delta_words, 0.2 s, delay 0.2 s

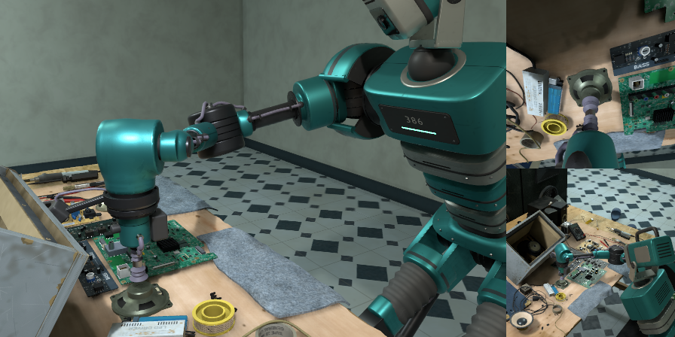R -158 302 528, 0 100 0, -52 0 85, 0. Camera 1040, 0 27 96, 100 1 0

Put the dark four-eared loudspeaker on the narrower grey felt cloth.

R down 15 tipaway 0
